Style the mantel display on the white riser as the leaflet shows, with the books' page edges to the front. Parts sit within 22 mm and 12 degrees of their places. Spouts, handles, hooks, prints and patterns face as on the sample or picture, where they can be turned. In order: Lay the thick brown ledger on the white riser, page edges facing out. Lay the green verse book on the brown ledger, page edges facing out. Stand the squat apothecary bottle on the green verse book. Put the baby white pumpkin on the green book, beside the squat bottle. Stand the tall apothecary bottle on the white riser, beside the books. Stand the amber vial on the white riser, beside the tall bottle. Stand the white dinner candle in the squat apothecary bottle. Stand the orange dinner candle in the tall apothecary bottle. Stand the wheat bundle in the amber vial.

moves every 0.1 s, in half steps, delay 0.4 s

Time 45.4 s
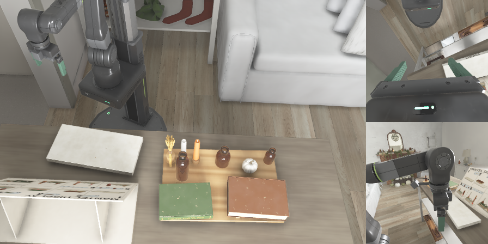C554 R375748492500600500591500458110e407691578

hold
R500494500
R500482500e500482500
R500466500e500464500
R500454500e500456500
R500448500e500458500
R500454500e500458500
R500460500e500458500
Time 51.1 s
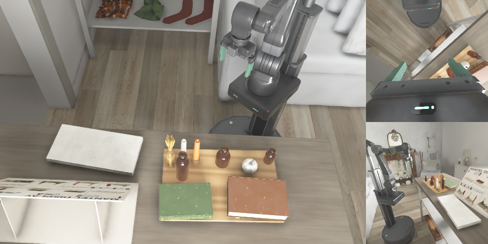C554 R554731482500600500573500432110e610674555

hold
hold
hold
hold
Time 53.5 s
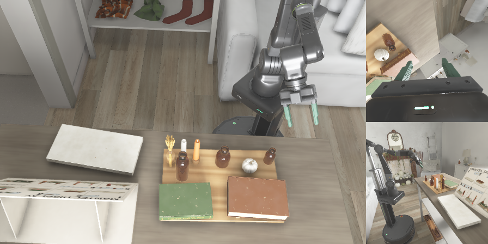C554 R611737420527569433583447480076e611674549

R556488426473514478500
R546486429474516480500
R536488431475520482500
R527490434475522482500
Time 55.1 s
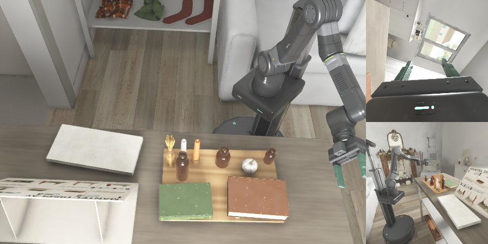C554 R634733366489500401543410495076e623682504

R461516491489532492500
R461518495488534490500
R463520499489534492500
R464522501491534491500
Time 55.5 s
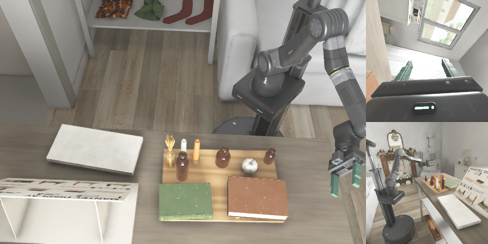C554 R627737361465492407535407495076e628688494

R464524505491534491500
R466524509492534493500
R468526512492534493500
R470528516491534491500
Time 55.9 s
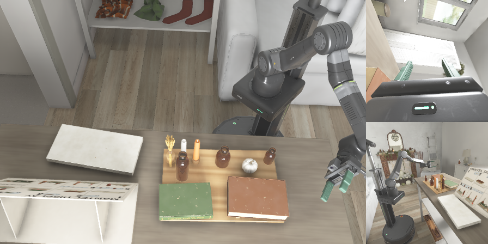C554 R619741359442489419528404494076e631694484

R473530517492534493500
R476530519494534492500
R479534520494534492500
R481534524494534492500
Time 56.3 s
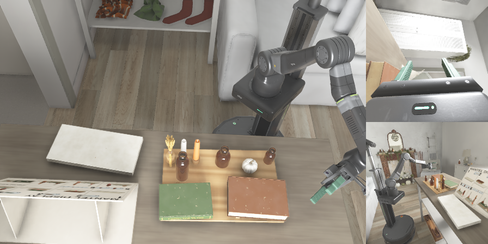C554 R611747361423488437520402494076e634702475

R485536524494534492500
R488536524493534490500
R492540524494534489500
R495540525494534489500
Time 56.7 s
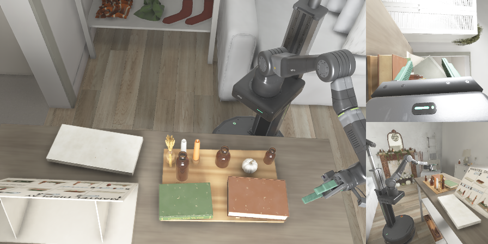C554 R607755365409491460513401495076e636710467

R501540524494532489500
R503538523495530491500
R503530519496522493500
R502518512497514495500
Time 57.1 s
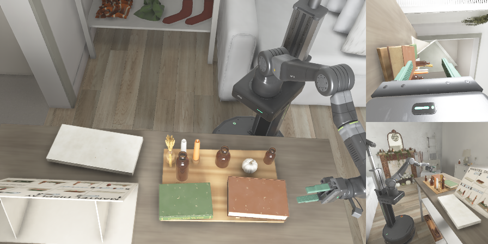C554 R604763369401497485504400497076e637720460

R502506508
R500500504500502500500
hold
hold
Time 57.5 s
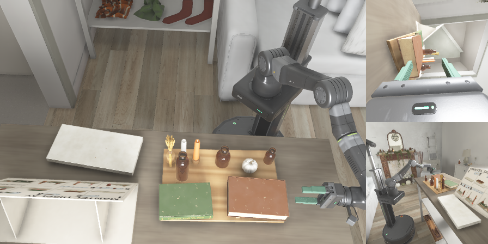C554 R605771373400502503498400500076e638729454

hold
hold
R498496505
hold
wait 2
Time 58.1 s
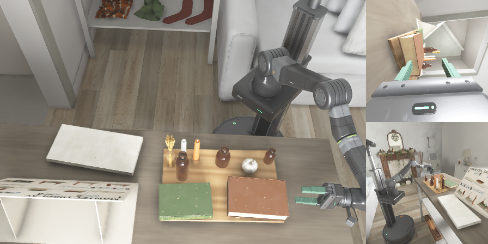C554 R605772373400503506497400500076e638731453

R491514505
R481532503
R468544503
R460544505
R458528506
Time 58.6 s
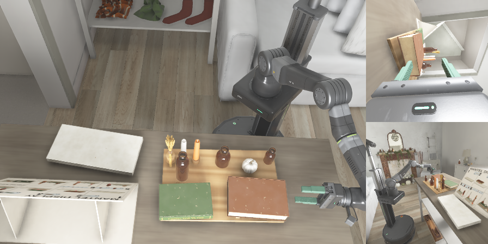C554 R605772374400503506497400500076e637730453

R461508507499502498500
R463498506
R463498506
R464498505
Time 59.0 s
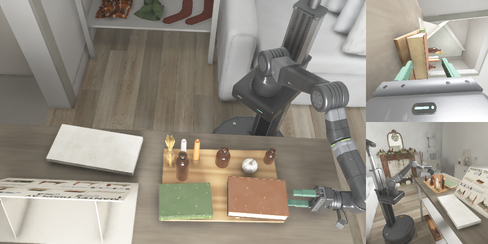C554 R599780374400503506497400500076e635733451

R472496503
R484496504
hold
R500498504
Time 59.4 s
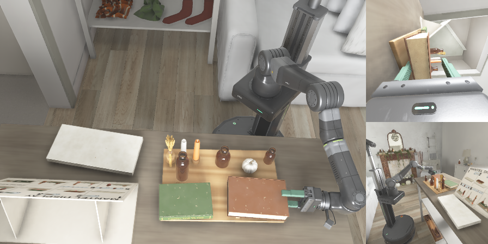C554 R590782374400504507496400500076e630731451

hold
hold
hold
R499498503500500500460
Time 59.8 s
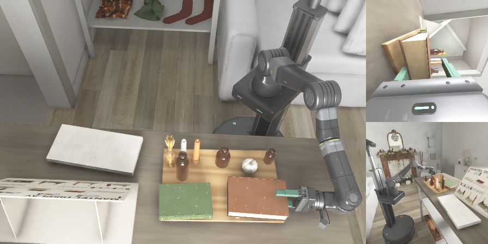C554 R586781374400504507496400500076e628730451

R499498503500500500460
R500498504498500501460
hold
R501496502500500500460
R501496502500500500490
R499496503500500500490
R500496504500498500490
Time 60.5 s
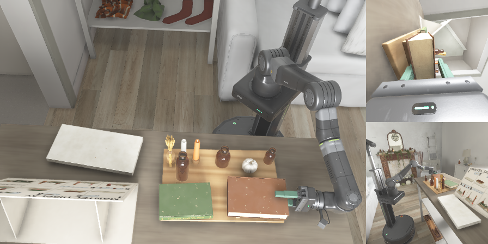C554 R586782375400504506497400501047e628730451

hold
hold
hold
hold
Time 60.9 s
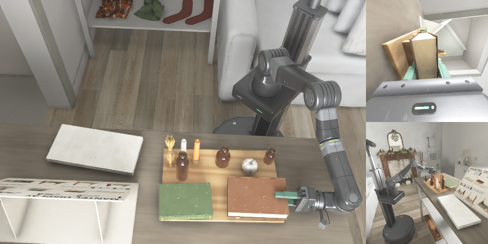C554 R586782375400504507496400501046e628730451

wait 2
R499478503
R497458506500496500500
R482436518499486503500
R468426530500476504500
R458420540498470505500
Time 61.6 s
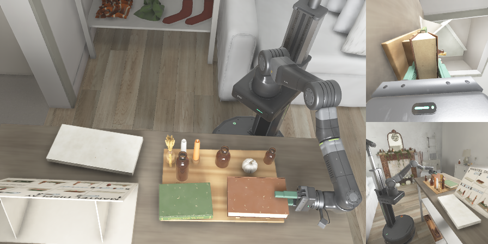C554 R586781375400504506496400500046e628730451

R453424549498466505500
R451430557500464504500
R451436562500464504500
R453442565498464505500
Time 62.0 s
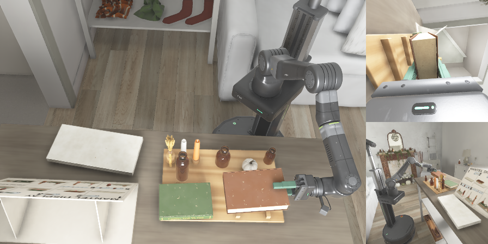C554 R581768378400504492496400500046e626716459

R452448568498466505500
R452452572497466504500
R451456575497464504500
R450460578497464504500
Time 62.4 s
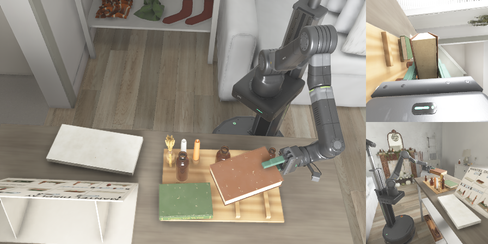C554 R572756388406503467497400499046e619694481

R451466580497466504500
R454470580497466504500
R458474579497468504500
R463480571497472504500
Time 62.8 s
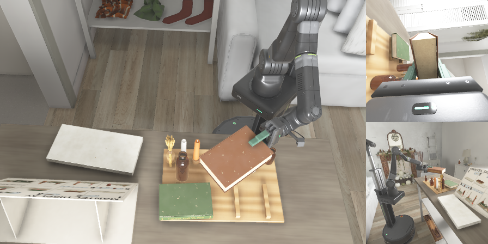C554 R561746403419501441499400500046e611680507

R469484561496478502500
R473488552496480502500
R475490547495482503500
R478494543496484502500
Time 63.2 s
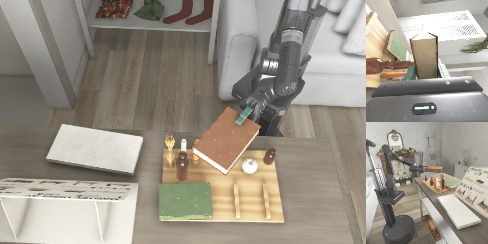C554 R550740422441500419500400500046e608674530

R479494542497484504500
R480494544497482504500
R481496546496482502500
R479500547498482501500
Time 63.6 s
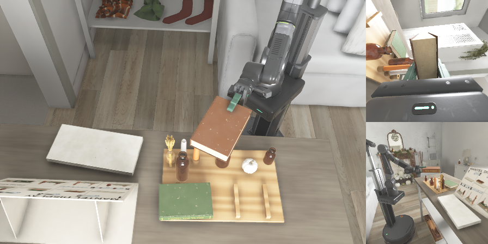C554 R545738432453500412500400501046e609674539

R479502550498480501500
R478504557496478502500
R474508563496476502500
R472512571498472501500
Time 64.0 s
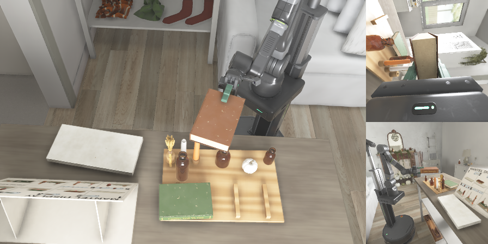C554 R540738443468499405501400501046e608674541

R470516581498470501500
R468522589500468500500
R465528593503466501500
R466534595505466502500
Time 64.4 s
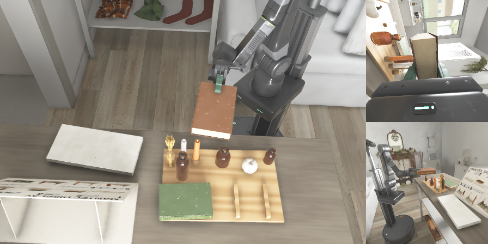C554 R535741456486500401501400500046e601674538

R466538595508466503500
R465542593509466504500
R463546589510468506500
R463546580510470506500
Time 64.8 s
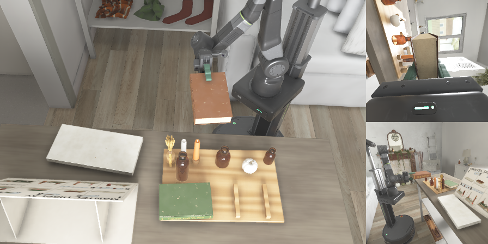C554 R529746473509503400500400497046e583677540

R466542569507474505500
R476532549505482504500
R485520528502488504500
R495508512
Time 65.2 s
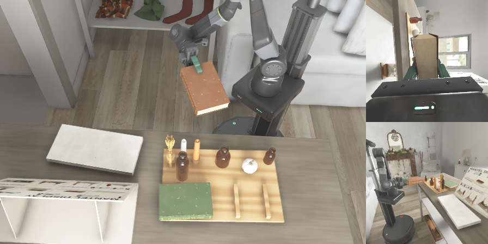C554 R521756494535513407504401488046e565684549

hold
hold
hold
R501496497496498497500
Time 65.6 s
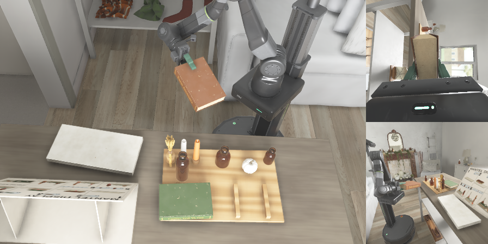C554 R516763506548520415509402482046e554690554

hold
B501497502
B503491506
B505485512
B508479516
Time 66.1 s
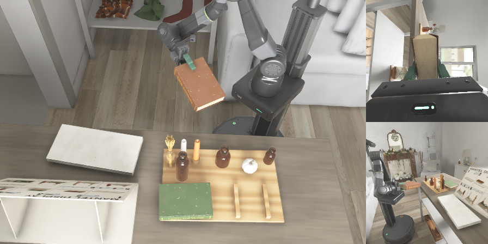C554 R515764506549519415509402483046e553691554

B510473520
B512468524
B514463529
B516458533
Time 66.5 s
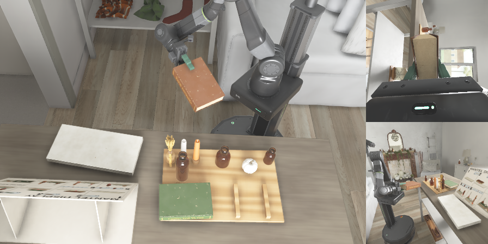C554 R514764506551519416509402483046e549691555

B518453536
B520449539
B521446542
B523442545
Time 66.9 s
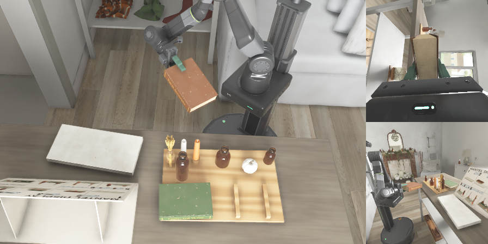C554 R503764503557519420511402484046e536691555

B524439547
B525437549
B526435551
B527434552
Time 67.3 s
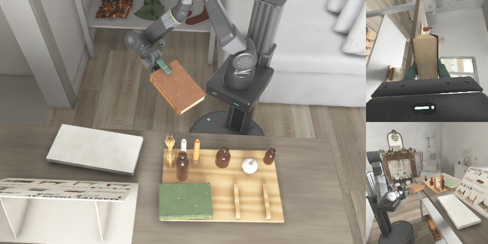C554 R488764498566519427512402485046e515691553

B527433552
B527433552
B527433552
B527433552
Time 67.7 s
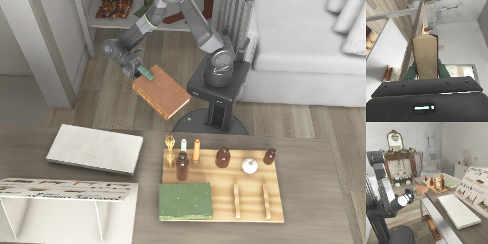C554 R470764490576519438514402488046e489691548

B526434551
B525437549
B524440547
B523442545
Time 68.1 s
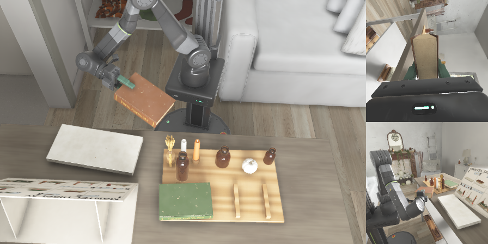C554 R453764477585519451516402490046e462691538

B522445543
B520449540
B518453536
B516457532
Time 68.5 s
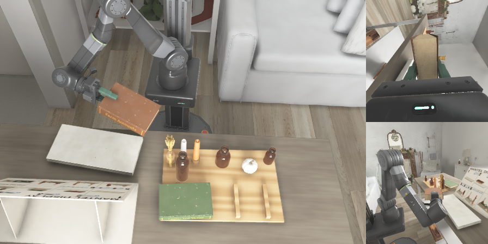C554 R438764463591519464518402492046e438691524

R502496504 B514462529
B512468525
B510474521
B508479516
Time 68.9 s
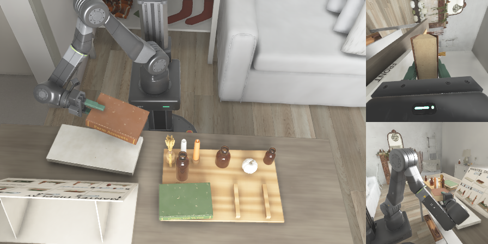C554 R428764450595519476518402495046e420691510

B506485512
B503491507
hold
hold
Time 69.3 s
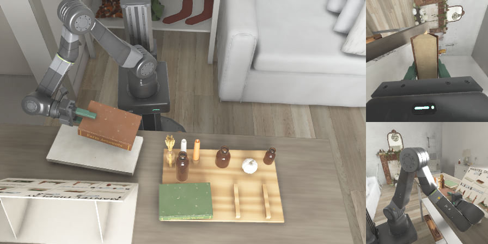C554 R423764441597519483519402496046e410691501

hold
hold
R500498500
R502504490
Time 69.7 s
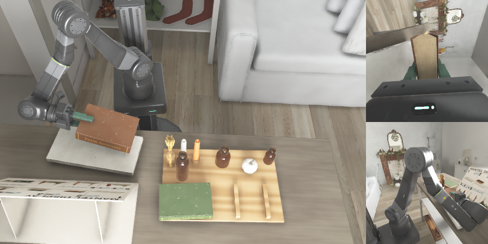C554 R421764438597519486519402497046e407691498

R501512477
R502520465
R501522459
R502518465499498498500
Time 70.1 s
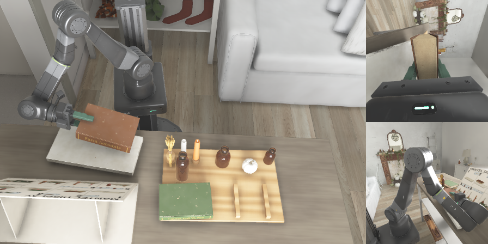C554 R421764438597519486519402497046e407691498

R501512477
R502504490
hold
hold
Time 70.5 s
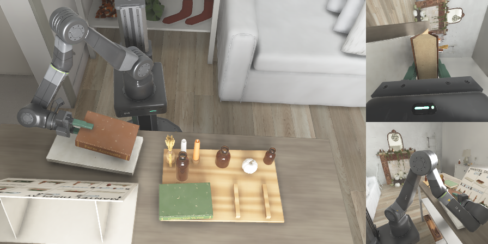C554 R421768431597519486519402497046e405695492

hold
hold
R505496504
R507496505
